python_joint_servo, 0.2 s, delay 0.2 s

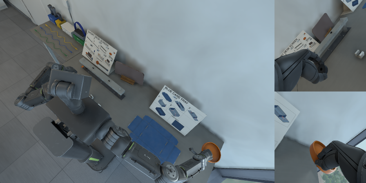R joints 31 86 -64 58 136 -7 -33, 443 -736 231, 27 -14 -95, 84 -45 30, 0, tips 14 34 104, 17 44 106, 4 41 105, -10 40 102, -23 40 92. L joints -52 32 54 124 75 -65 -32, 251 459 217, -1 0 -100, -97 23 1, 22, tips 12 -20 104, 20 -54 105, 6 -55 105, -8 -36 47, -19 -35 43. Torso joints 829. Base. Camera -2 -312 1251, 43 22 -87, 62 -77 12
right.servo_j([0.544, 1.502, -1.111, 1.017, 2.372, -0.127, -0.572])
right.gripper.move(0.000)
right.move_thumb(0.014, 0.034, 0.104)
right.move_index(0.017, 0.044, 0.106)
right.move_middle(0.004, 0.041, 0.105)
right.move_ring(-0.010, 0.040, 0.102)
right.move_little(-0.023, 0.040, 0.092)
left.servo_j([-0.904, 0.560, 0.938, 2.167, 1.314, -1.143, -0.558])
left.gripper.move(0.022)
left.move_thumb(0.012, -0.020, 0.104)
left.move_index(0.020, -0.054, 0.105)
left.move_middle(0.006, -0.055, 0.105)
left.move_ring(-0.008, -0.036, 0.047)
left.move_little(-0.019, -0.035, 0.043)
torso.move(0.829)
base.move(0.000, 0.000, 0.000)

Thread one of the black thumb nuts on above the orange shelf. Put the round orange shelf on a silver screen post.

right.servo_j([0.537, 1.507, -1.104, 1.023, 2.368, -0.125, -0.567])
right.move_thumb(0.012, 0.063, 0.087)
right.move_index(0.015, 0.022, 0.095)
right.move_middle(0.004, 0.033, 0.101)
right.move_ring(-0.010, 0.037, 0.100)
left.servo_j([-0.905, 0.560, 0.941, 2.169, 1.315, -1.144, -0.557])
left.gripper.move(0.007)
left.move_thumb(0.015, -0.045, 0.096)
left.move_index(0.018, -0.042, 0.102)
left.move_middle(0.005, -0.042, 0.100)
left.move_little(-0.018, -0.035, 0.043)
torso.move(0.873)
